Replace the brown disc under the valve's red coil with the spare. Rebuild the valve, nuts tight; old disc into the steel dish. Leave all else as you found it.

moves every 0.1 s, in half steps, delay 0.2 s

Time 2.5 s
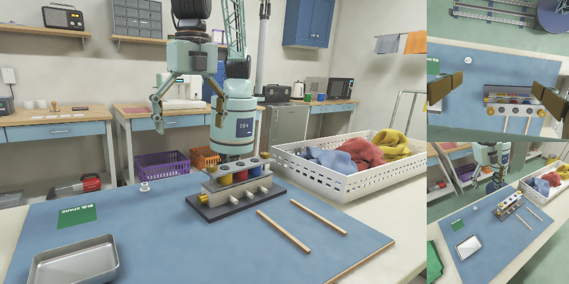C517 R487544414500600500587500549176e510382500

hold
B500497500
B500488500
B500476500
B500464500
B500455500
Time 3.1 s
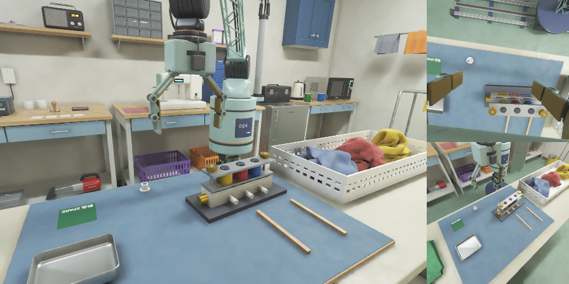C517 R483544412499600500587501549176e506382498

B500448500
B500443500
B500440500
B500440500
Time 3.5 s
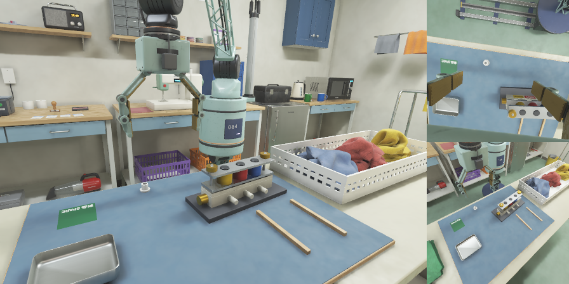C517 R467544403500600500587500549176e492382490

B500443500
B500448500
B500454500
B500462500
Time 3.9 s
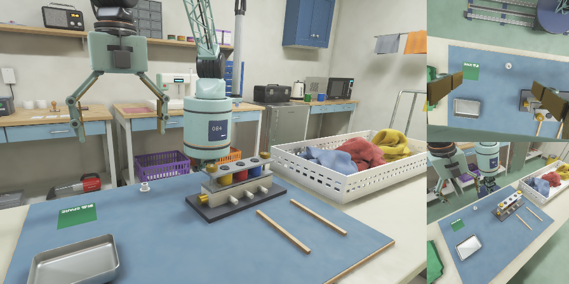C517 R444544390500600500587500549176e469382477

B500473500
B500485500
hold
hold
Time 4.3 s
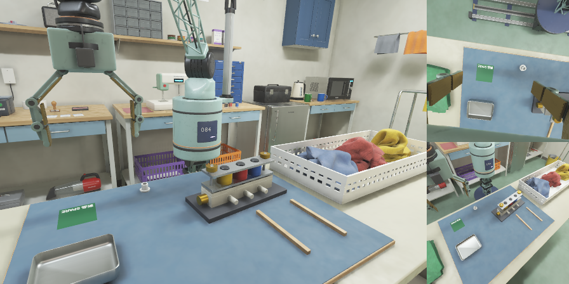C517 R431544383501600500587499549176e453382468

R510498502500510500460 B500500500
R518498503500524500460
R531496505500542500460
R543492508500558500460
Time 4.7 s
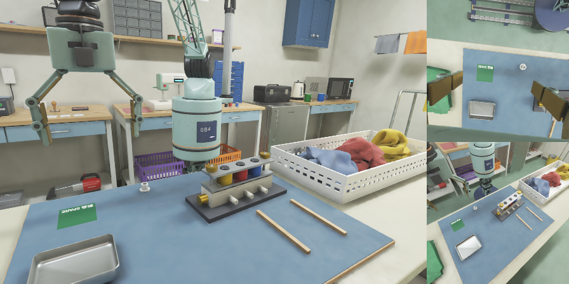C517 R432544383501600500590499544171e453382469

R552490508500566500460
R554490511502570499460
R556490510502572499460
R555492508502572499463
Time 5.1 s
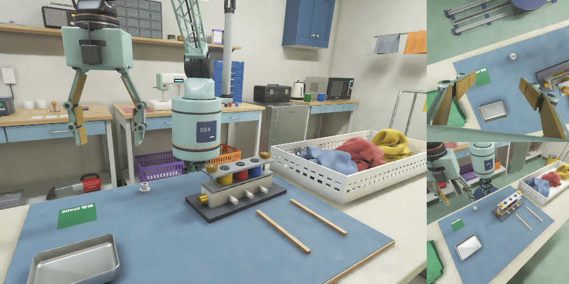C517 R442543385500600500600500500114e458379470

R555492508502572499500
R555490508502572499500
R554490511502572499500
R554492511502572499500
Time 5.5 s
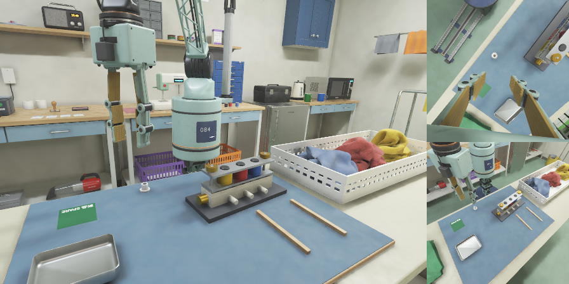C517 R454541387500600500585500447070e465376472

R556492510502572499500
R555492508502570499500
R553492510502570499500
R554494511500572497500
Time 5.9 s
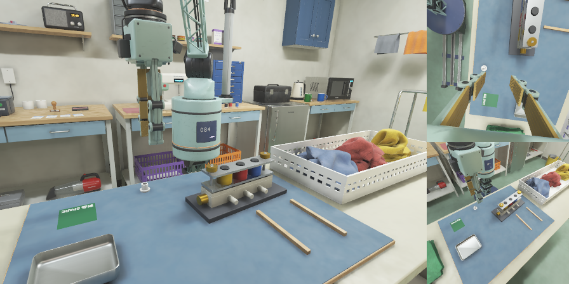C517 R467538389500600500537500407070e474373474

R556496510500572497500
R555498508502572499500
R555502508502572499500
R556504510502572499500
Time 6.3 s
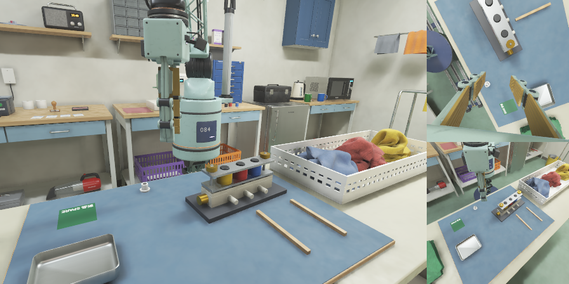C517 R478537391500600500490500401070e479371476

R554506511499570498500
R554506511499570498500
R553508510502570499500
R551510507502566499500
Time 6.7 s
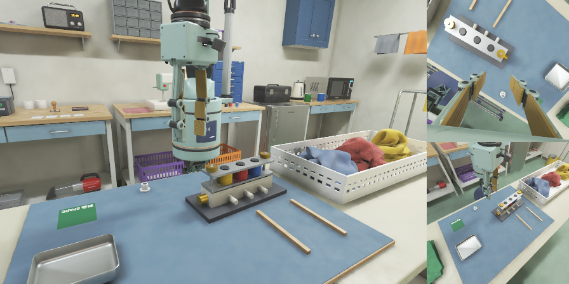C517 R491539394500600500434500425070e488370477

R541510507500554497500
R529506506500538497500
R515504503500520497500
hold
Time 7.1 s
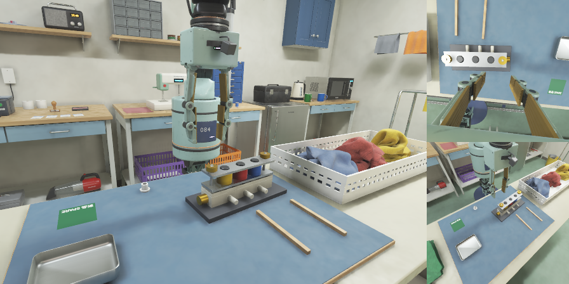C517 R500540395500600500410500456070e492371477

R500500500500500500500
R499500498500500500500
hold
R498500501500500500475
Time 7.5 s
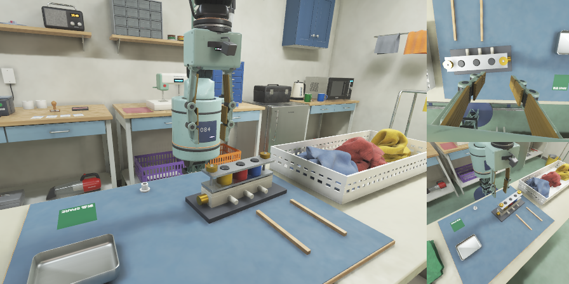C517 R501541395500600500408500462070e493371476

R502504493
R505510478
R506522458
R509530443
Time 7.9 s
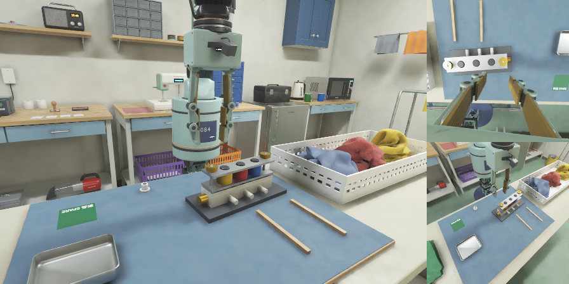C517 R501541394500600500408500462057e493371476

R508540451
R504548470
R501546489
R500536497
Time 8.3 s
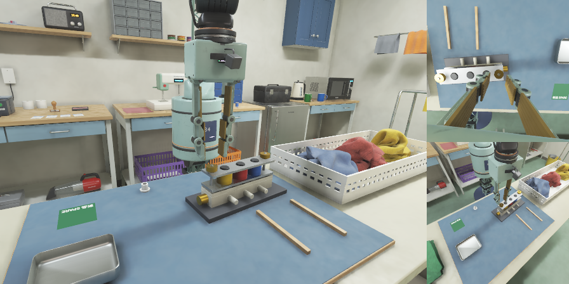C517 R503550384500600502408501462045e495382465

R501520502
hold
R500500500
R500500500499498498471
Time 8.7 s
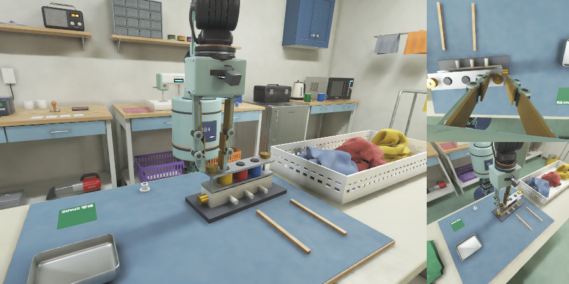C517 R503555383500600501408500462045e495385463

hold
R500500500500500500500
hold
hold
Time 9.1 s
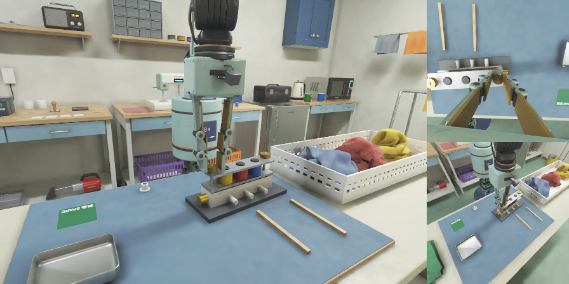C517 R503555383501600500408501461029e495384463

hold
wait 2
R500500500500466500500
R500500500500432500500
R500500500500422500500
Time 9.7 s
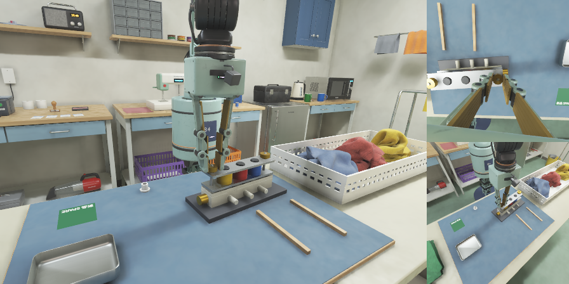C517 R503555383500600500408500461028e495384463

R501500502500422500500
R501500502500422500500
R501500502499420498500
R501500502499422498500
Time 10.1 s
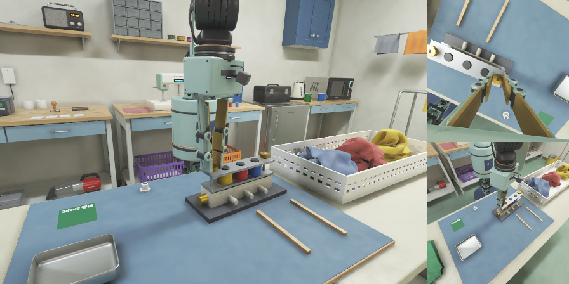C517 R503555383500600500449501414028e495384463

R501500502500422500500
R501498502500422500500
R501498502500420500500
R501498502500420500500
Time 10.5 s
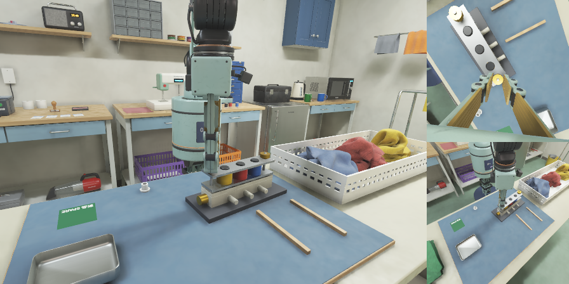C517 R503555383501600500499500400028e494384463

R501498502500422500500
R501498502500422500500
R501498502500422500500
R501498502500422500500
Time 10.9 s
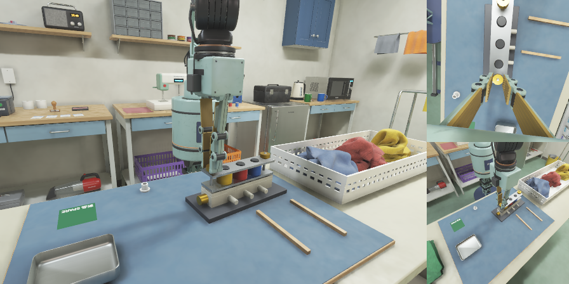C517 R503555383500600500556500417028e495384463

R501498502500422500500
R501498502502422499500
R500498503502422499500
R500498503500422500500
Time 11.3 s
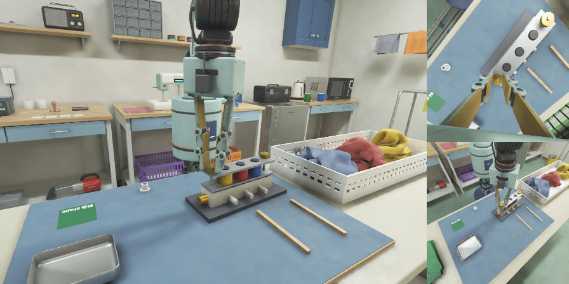C517 R503555383500600500596500471028e495384463

R500498503499422498500
R500498500498422501500
R500498500500422503500
R500498500498422501500
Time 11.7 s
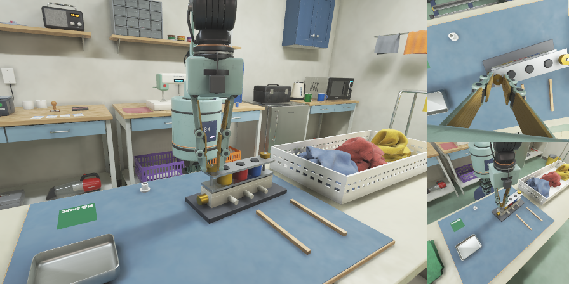C517 R503555383501600500595499531027e494384463

R501498502500420500500
R501498502500422500500
R501498502500422500500
R501498502500422500500
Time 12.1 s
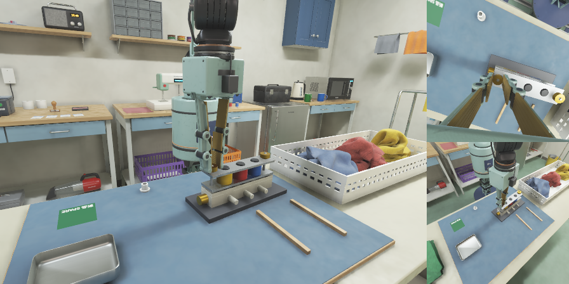C517 R503555383501600501560499580027e494384463

R501498502499422498500
R501498502499420498500
R501498502500422500500
R501498502498422501500
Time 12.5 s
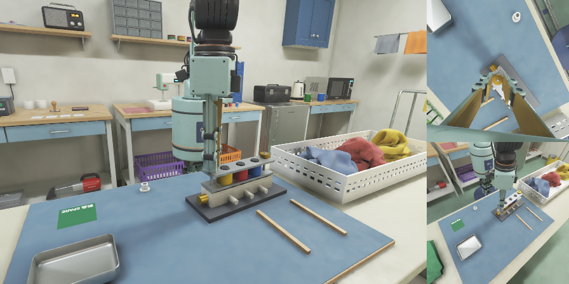C517 R503555383501600501504499600027e494384463

R501498502499422498500
R501498502499422498500
R501498502500422500500
R501498502500420500500
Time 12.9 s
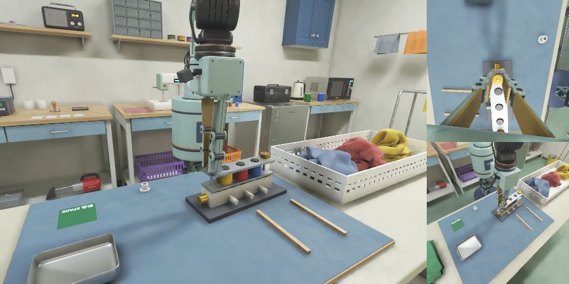C517 R503555383500600500453500588027e495384463

R501498502500420500500
R500498503500422500500
R500498503502432499500
R500498503502462499500
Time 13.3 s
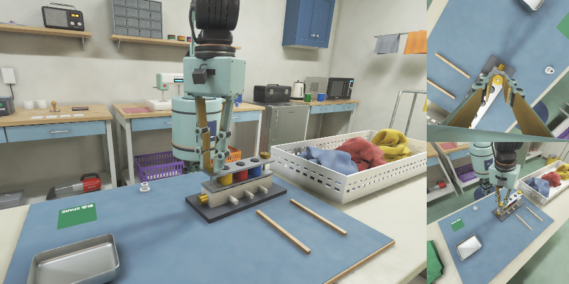C517 R503555383500600500411500545027e495384463

hold
hold
R500500500500500500500
hold
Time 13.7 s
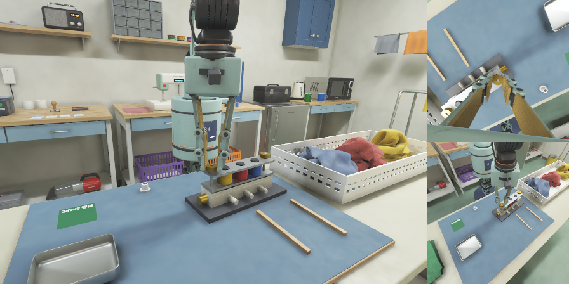C517 R503555383500600500401500514027e495384463

hold
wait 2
R500500503500504500510
R500498503500512500500
R500498503500540500500
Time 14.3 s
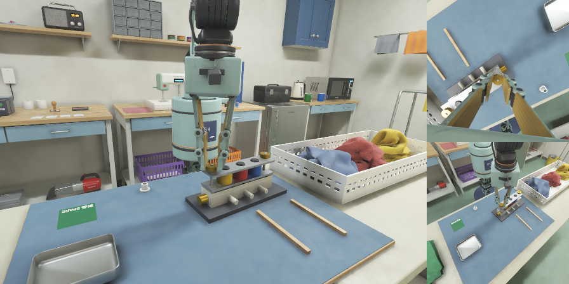C517 R503555383500600500401500514027e495384463

R500500500500568500500
R500500500500578500500
R500500500500580500500
R500500500500580500500
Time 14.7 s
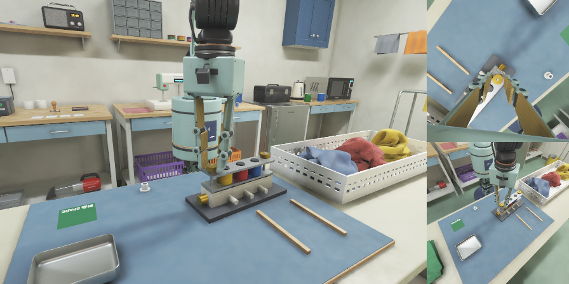C517 R503555383500600500417500555037e495384463

R500502500502580499500
R500500500502580499500
R500498500500580500500
R500500500501580502500
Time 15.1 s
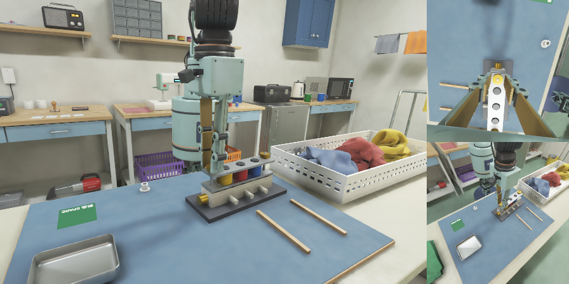C517 R503555383501600500457500591037e495384463

R500500500501580502500
R500500500500578500500
R500500500500578500500
R500500500500580500500
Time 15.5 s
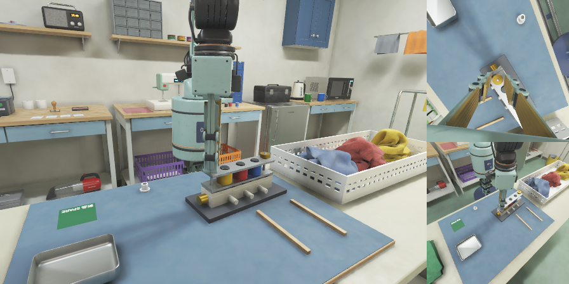C517 R503555383500600501518499598037e495384463

R500502500500580500500
R500498500500580500500
R500500500500580500500
R500500500501580502500
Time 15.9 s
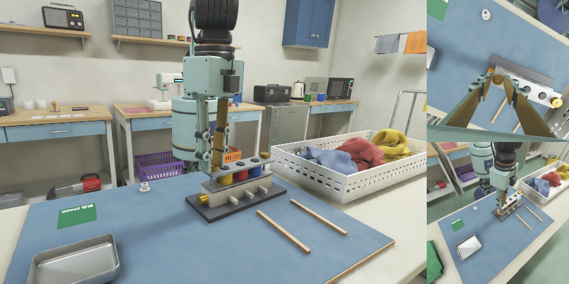C517 R503555383501600500571500570037e495384463

R500500500503580500500
R500500500502578499500
R500500500500578500500
R500500500500580500500
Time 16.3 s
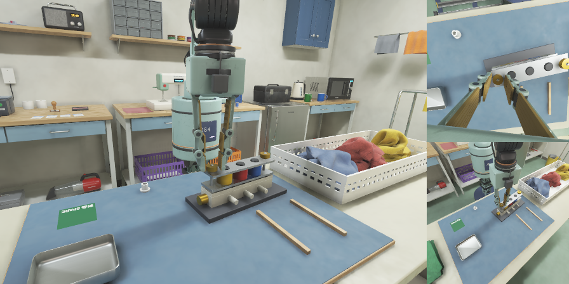C517 R503555383501600501600499508037e494384463

R500502500500580500500
R500500500500580500500
R501498502500580500500
R500500500501578502500
